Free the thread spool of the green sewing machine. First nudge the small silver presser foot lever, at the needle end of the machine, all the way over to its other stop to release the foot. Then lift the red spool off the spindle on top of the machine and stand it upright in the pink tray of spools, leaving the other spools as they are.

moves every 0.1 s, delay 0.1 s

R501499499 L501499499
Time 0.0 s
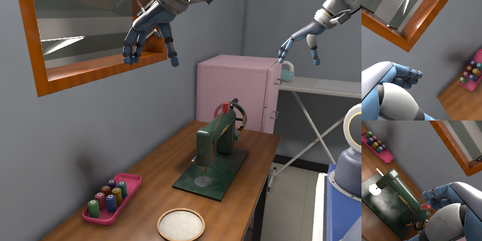C521 R589533459500600500411500545081t513490603i518589604m503590605r489590602e617468371 L485522396500600500589500454081t513510603i518411604m503411605r489410602e572467332

Lt506497501i500497499m500499500
Lt531478501i501492497m500492499r500497499
Lt549452489i503479488m500481496r499489496
Lt542431472i504474481m500470487r497477487
Lt509425461i504477481m500472483r496474483
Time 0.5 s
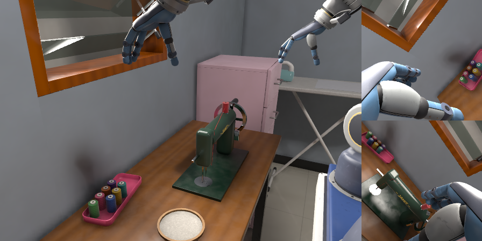C521 R589533459500600500411500545081t513490603i518589604m503590605r489590602e617468371 L485522396500600500589500455077t543491604i519402601m503401604r489406601e572467332

Lt488447469i502488488m500485489
Li501494493m500492493
Lm500496496r499496496
Rt500501500i500499500m500499500r500499500 Lt494496498
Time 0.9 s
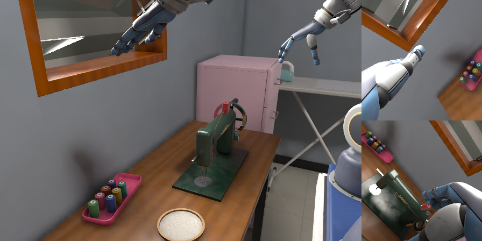C521 R589533459500600500411500546081t513490603i518589604m503590605r489590602e617468371 L485522396500600500589500454026t554418565i522383585m503375589r485380584e572467332

R500500501t500512501i500488501m500488500r500488500 L502502500t495497499m500498498
R499502503t500511501i500486501 L503507501500501500500r500499498
R496505507t500514500i500487500m500488500r500489500 L505517502500503499500t498499500
R492507511t500511500i500490500m500489500r500489500 L508528504499505499500t500499499
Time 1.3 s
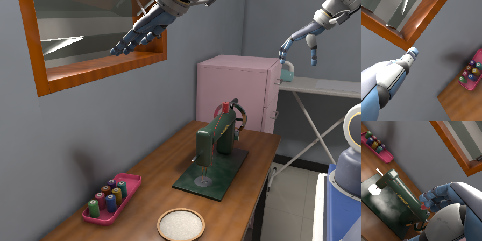C521 R589533459500600500411500546068t513499604i518578605m503580605r489580602e617468372 L486524396500600500589500454024t547413563i522382585m503371586r485378582e571467332

R489510516t500511500i500495500m500496500r500493500 L510538506499506499500r500499499
R486513520500499500500t500504500i500497500m500496500 L511545507500506499500r500498498
R483516523t501511499i500494499m500497499r500498500 L512549507500507499500r500499498
R481517526t501521496i500487499m500493499 L513549507500507499500r500498498
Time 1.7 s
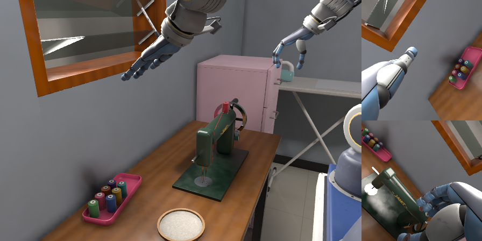C521 R584538467500600499411501545048t513510604i518570605m503572605r490571602e614467381 L489540398502600499585498447023t547413562i522382585m503371586r485378582e569467334

R481518527t500498500i500501500m500498500 L513549507500507499500r500500499
R481518527501499501500 L513549507501507500500r500501500
R481517526 L513549507501507501500r500501501
R481517526 L513549507501507501500
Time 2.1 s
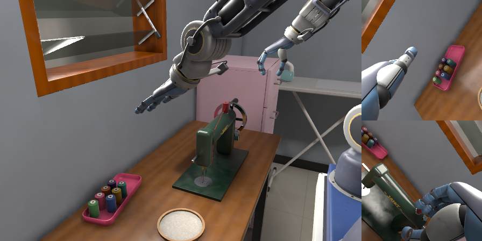C521 R575546479500600500410500544039t513515604i518566605m503568605r490570602e609467397 L495562402503600499578497438023t547413562i522382585m503371586r485378582e562469340

R481517526500500500500 L514549508502507501500
R481517526500499500500 L514548510502507501500
R481517526 L514547511502506502500
R481518527 L515547513503506502500
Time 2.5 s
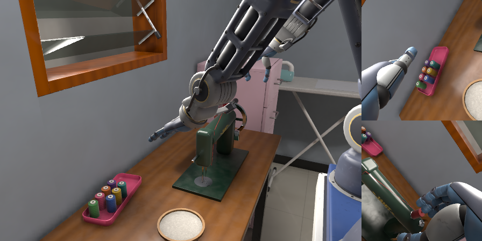C521 R566554491500600499410500543046t513510604i518569605m503569605r490570602e602470411 L500584406501600501571499430023t547413562i522382585m503371586r485378582e552474350

R482518527 L516547515503506502500
R481517526501499500500 L516546517504506503500
R481517526 L518543520504507504500
R481517526 L519541523504506504500
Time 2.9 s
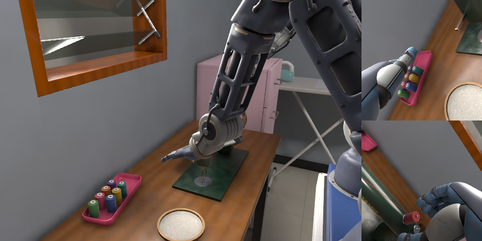C521 R558562503500600500409500542046t513510604i518569605m503569605r490570602e596476425 L507605413498600505564505423023t547413562i522382585m503371586r485378582e542485366

R482516526500500501500 L519538527504506504500
R483515525 L520534531505506504500
R485514521 L520530531505506504500
R488511516501499500500 L518526527504505503500
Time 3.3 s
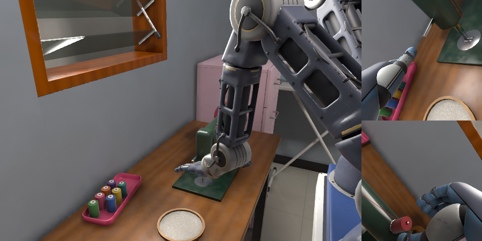C521 R549570515500600500409500542046t513510604i518569605m503569605r490570602e591485437 L515622425493599512556514418023t547413562i522382585m503371586r485378582e538500383

R492507511 L513519520503503503500
R495504506 L508511512503502502500
R497501503 L504505506502501501500
L502502501
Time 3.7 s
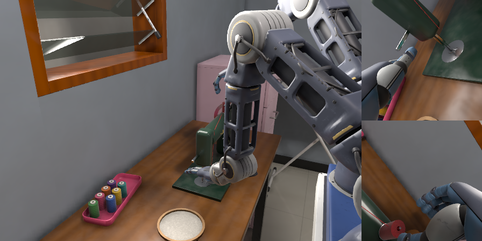C521 R545574521500600500409500541046t513510604i518569605m503569605r490570602e588490443 L521631434490598517551520416023t547413562i522382585m503371586r485378582e539511393

hold
L501499499
hold
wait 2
R501498498 L501497499
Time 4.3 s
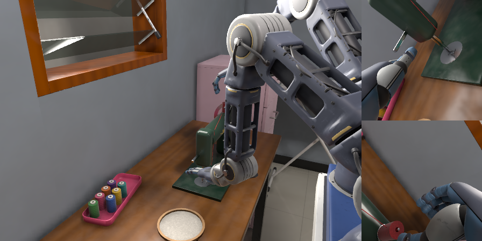C521 R545574521500600500409500541046t513510604i518569605m503569605r490570602e588490443 L521632435489598518551521416023t547413562i522382585m503371586r485378582e539511393

hold
R501498498
hold
hold
L498500503
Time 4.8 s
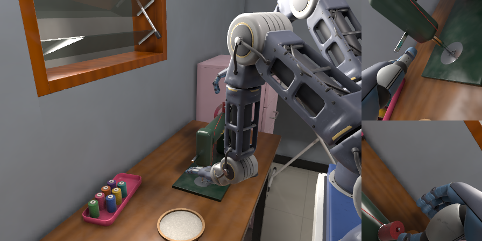C521 R545574521500600500409500541046t513510604i518569605m503569605r490570602e588490443 L521632435489598518551521416023t547413562i522382585m503371586r485378582e540511393

L496500508
L494499513
L493498517
L494495513
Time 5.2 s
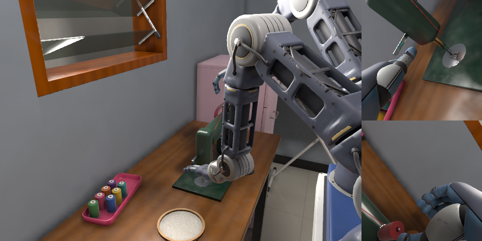C521 R545574521500600500409500541046t513510604i518569605m503569605r490570602e588490443 L519632440490598518551521416023t547413562i522382585m503371586r485378582e540512394

L496492507
L498489502
L499488499
L500487499i500497496
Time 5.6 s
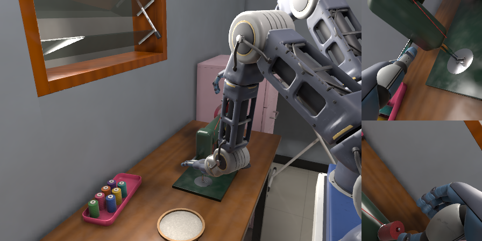C521 R545574521500600500409500541046t513510604i518569605m503569605r490570602e588490443 L518629443490598518550520416023t547413562i522383585m503371586r485378582e540510393

L501486500i500496495
L502488501
L502489502i500496494
L502490502i500496494
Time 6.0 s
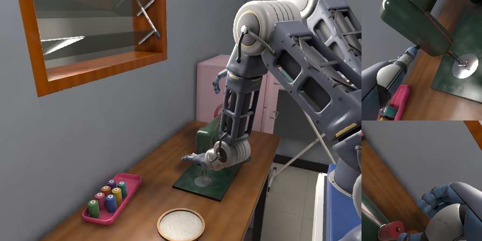C521 R545574521500600500409500541046t513510604i518569605m503569605r490570602e588490443 L518624443489598518551521416023t547413562i522382584m503371586r485378582e542506391

L502492502
Li500499499
hold
L500499499
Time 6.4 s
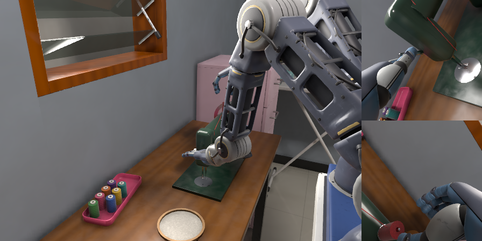C521 R545574521500600500409500541046t513510604i518569605m503569605r490570602e588490443 L518621444489598518551521416024t547413562i522380582m503371586r485378582e543504390

Li500499499
R501499499 L501499498
R502503499 L503499495i500499499
R503507499 L504500490
R504514499 L506500481i500502502
R504519499 L507500472i500500499
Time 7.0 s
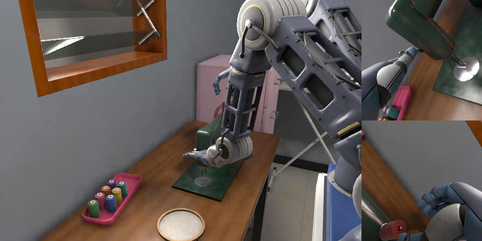C521 R545576521500600500409500541046t513510604i518569605m503569605r490570602e588490444 L519621442489598518551521416025t547413562i522379581m503371586r485378582e543503389

R503521500 L503497465i500500499
R501520499t500506500i500495500m500495500r500495500 L497494460
R501516499 L493492456
R500510499i500495500m500495500r500495500 L491491456
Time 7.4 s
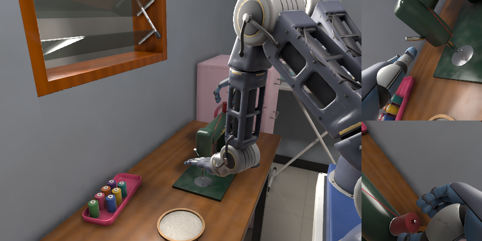C521 R546585521500600500409500541044t513511604i518568605m503568605r490569602e589494447 L519620428489598518550521416024t547413562i522380581m503371586r485378582e540500385

R500504499t500504500i500495500m500495500r500495500 L491491460
Rt500504500i500495500m500495500r500495500 L493492466
R501499499i500496500m500495500r500495500 L496494476
Rt500504500i500495500m500495500r500494500 L497496485
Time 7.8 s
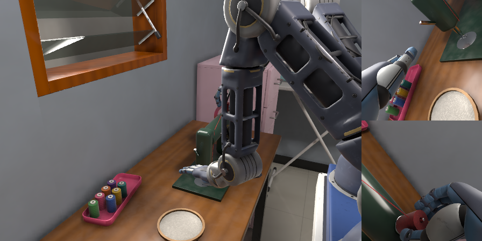C521 R546588521500600500409500541031t513517604i518561605m503561605r490562602e589495449 L516617411489598518550521416025t547413562i522380581m503371586r485378582e534496375

Rt500504500i500496500m500495500r500494500 L499498492
Rt500504500i500496500m500495500r500494500
Rt500499500i500496500m500497500r500494500
Ri500495500m500501500r500494500
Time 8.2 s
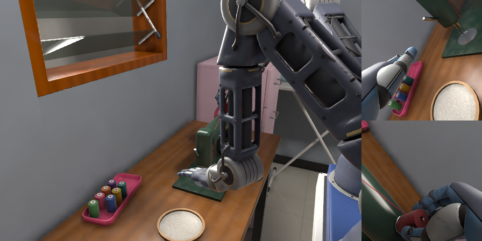C521 R546588521500600500409500541023t513520605i518556605m503556605r490555602e589495449 L515616407489598518551521416025t547413562i522380581m503371586r485378582e533495373

Rt500505499i500499499m500499499r500497500
Rt501513498i500498499m500497499
Rt501513497i500498499
Rt501512497i500495499m500496499
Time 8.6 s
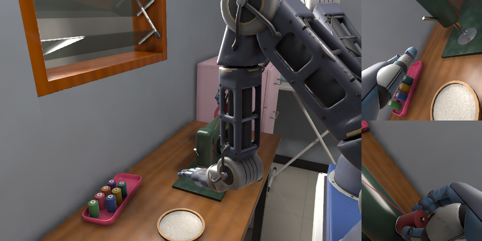C521 R546588521500600500409500541022t513521604i518555605m503555605r490550602e589495449 L515616407489598518551521416025t547413562i522380581m503371586r485378582e533495373

R501498499i500494498m500495498
R500493499
R500487499
R501481499i499495499
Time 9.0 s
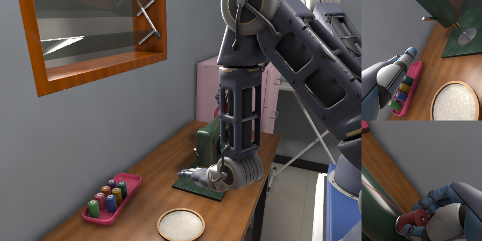C521 R546587521500600500409500541020t513522604i518555605m503555605r490550603e589494448 L515616407489598518551521416025t547413562i522380581m503371586r485378582e533495373

R501476500
R501473499
R500471499
R493468495499499500500
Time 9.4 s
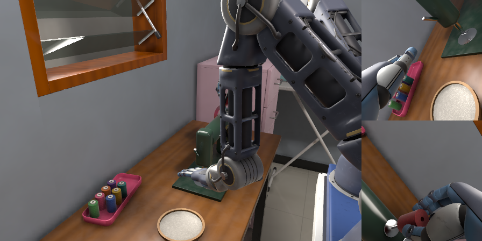C521 R546578521500600500409500541020t513522604i517555605m503555605r490550603e589491444 L515616407489598518551521416025t547413562i522380581m503371586r485378582e533495373

R485469490499498500500
R473481484500498500500
R462495477
R457504474500498500500
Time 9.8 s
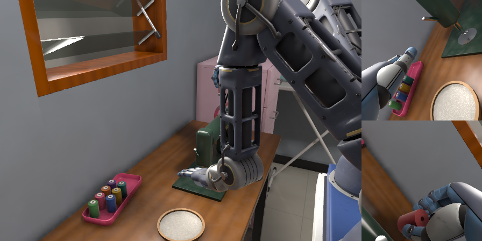C521 R539567517500600500408500539020t513522604i517555605m503555605r490550602e586487439 L515616407489598518551521416025t547413562i522380581m503371586r485378582e533495373

R457509475
R458514475500498500500
R459518476500498500500
R460521477500498500500
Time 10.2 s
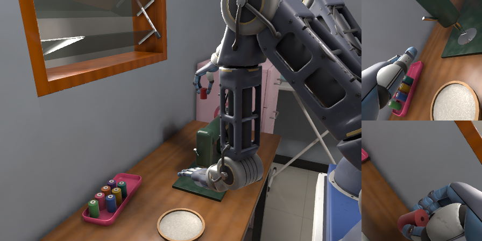C521 R520571507500600499407500537020t513522604i517555605m503555605r490550603e578488435 L515616407489598518551521416025t547413562i522380581m503371586r485378582e533495373

R461523477t499510497
R462524477501498501500e476513498
R462526477
R463527478500498500500
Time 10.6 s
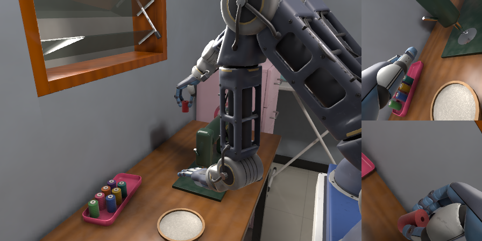C521 R502581497500600500406500534020t513522604i517555605m503555605r490550603e569492435 L515616407489598518551521416025t547413562i522380581m503371586r485378582e533495373

R464527479500498500500
R464527479500498500500
R464528479500498500500
R464528479
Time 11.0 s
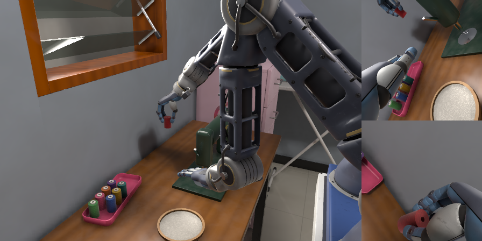C521 R485594488500600499405501531020t512522604i517555605m503555605r490550603e558501434 L515616407489598518551521416025t547413562i522380581m503371586r485378582e533495373

R464529479501498501500
R464529478
R465528479500498500500
R464528479500498500500
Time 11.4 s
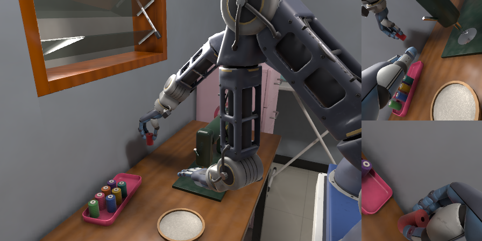C521 R469607479500600500404500529020t512522604i517555605m503555605r490550603e546513433 L515616407489598518551521416025t547413562i522380581m503371586r485378582e533495373

R465528480500498501500
R469525481
R475521484500499500500
R482514488
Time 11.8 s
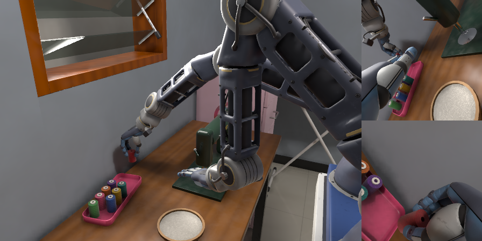C521 R454619471500600499404500526020t512522604i517555605m503555605r490550603e535528428 L515616407489598518551521416025t547413562i522380581m503371586r485378582e533495373

R489508493t501510498
R495502497501500501500
hold
R501498500
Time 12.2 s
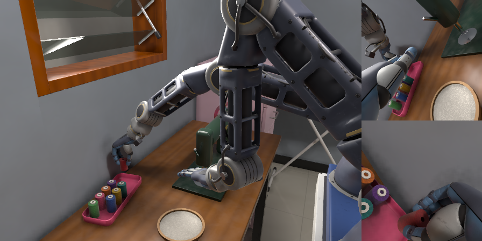C521 R448624467500600500403500526020t512522604i517555605m503555605r490550603e531535425 L515616407489598518551521416025t547413562i522380581m503371586r485378582e533495373

hold
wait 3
R502499501
hold
hold
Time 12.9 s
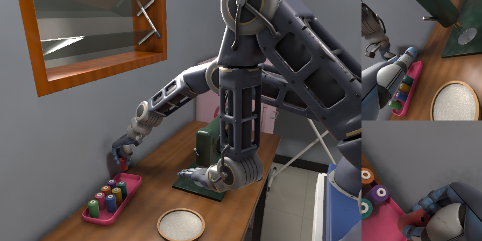C521 R448624468500600500403500526020t512522604i517555605m503555605r490550603e532535425 L515616407489598518551521416025t547413562i522380581m503371586r485378582e533495373

hold
R500503499
R501509499
R501519500
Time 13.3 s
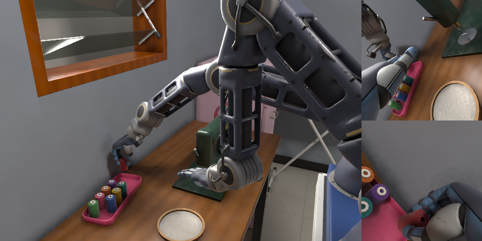C521 R448625468500600500403500526020t512522604i517555605m503555605r490550603e532535426 L515616407489598518551521416025t547413562i522380581m503371586r485378582e533495373

R501526500500499500500
R501529499
R501526500500500500500
R501519499
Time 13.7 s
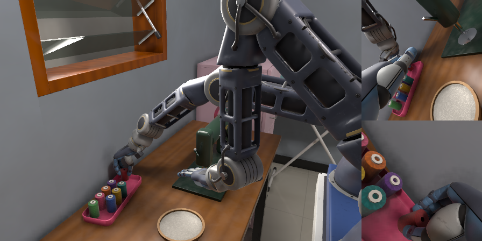C521 R448637468500600500403500525020t512522604i517555605m503555605r490550603e531543428 L515616407489598518551521416025t547413562i522380581m503371586r485378582e533495373

R501511499
R501506499
R501505499
R501502500
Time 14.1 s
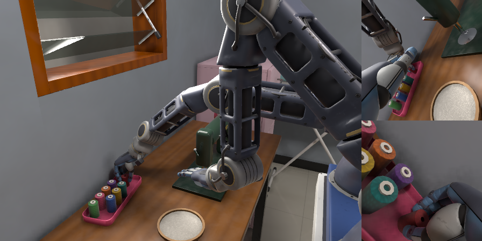C521 R448642468500600500403500525020t512522604i517555605m503555605r490550603e531549429 L515616407489598518551521416025t547413562i522380581m503371586r485378582e533495373

Rt502512497i500494498m501495498
Rt502514496i500493498m501494498
Rt502515496
Rt501512497i499494499m500495499
Rt500504499i500498499m500498499
Rt500499500i500501500m500501500r500501500
Rt500497500i500503500m500503500r500504500
Rt500495500i500505500m500505500r500506500
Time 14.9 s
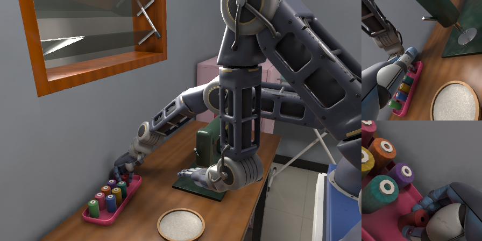C521 R448642468500600500403500525022t513521604i518555605m503556605r490551602e531549429 L515616407489598518551521416025t547413562i522380581m503371586r485378582e533495373

hold
Ri500503500m500503500r500508500
Rt500499500i500502500m500502500r500508500
R501498499t500495500i500507500m500506500r500510500
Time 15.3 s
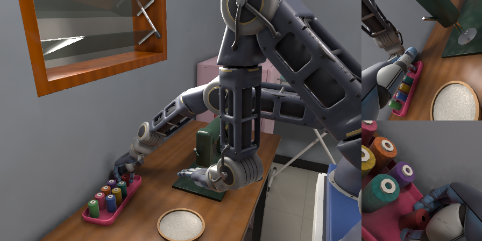C521 R448643468500600500403500525031t513516604i518560605m503560605r490559603e531549429 L515616407489598518551521416025t547413562i522380581m503371586r485378582e533495373

R501493499t500495500i500507500m500507500r500508500
R501486499
R500475500e499483493
R501466499i500501500
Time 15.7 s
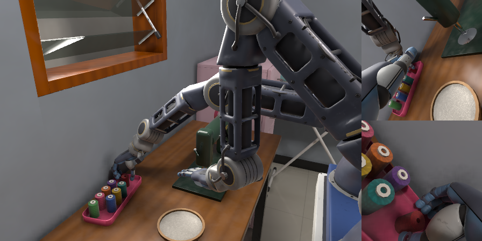C521 R448639468500600500403500525042t513512604i518567605m503567605r490568603e531547429 L515616407489598518551521416025t547413562i522380581m503371586r485378582e533495373

R504459498
R508456498t500494500i500506500m500505500r500505500
R512458497t500491500i500509500m500509500r500509500
R514463496
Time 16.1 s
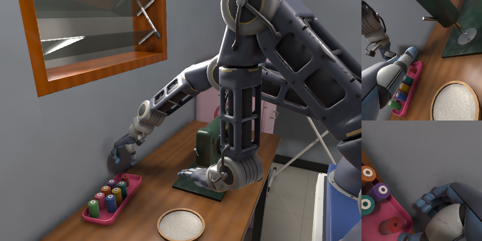C521 R450621467500600500403500525049t513509604i518570605m503570605r489571603e532533426 L515616407490598518551521416025t547413562i522380581m503371586r485378582e533495373

R512474497
R508484498
R504493499
hold
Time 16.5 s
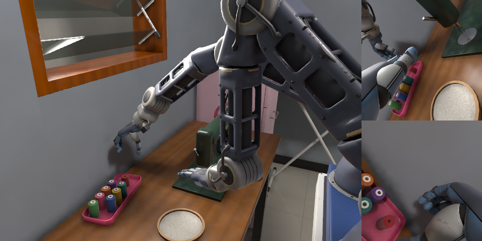C521 R454612466500600500403500525061t513503604i518576605m503576605r489577603e536521424 L515616407489598518551521416025t547413562i522380581m503371586r485378582e533495373

hold
hold
hold
hold
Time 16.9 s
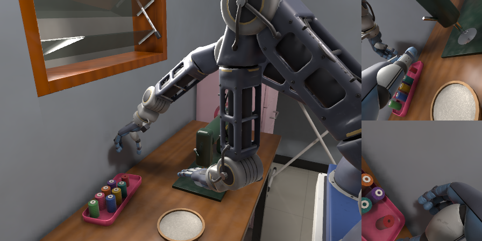C521 R454612466500600500403500525061t513503604i518576605m503576605r489577603e536520424 L515616407489598518551521416025t547413562i522380581m503371586r485378582e533495373

hold
hold
hold
hold
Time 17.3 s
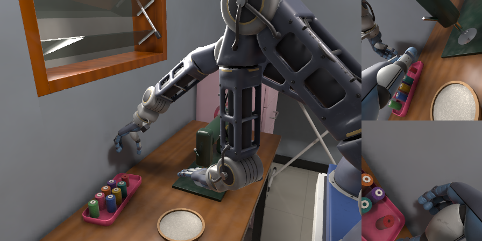C521 R454612466500600500403500525061t513503604i518576605m503576605r489577603e536520424 L515616407489598518551521416025t547413562i522380581m503371586r485378582e533495373

done
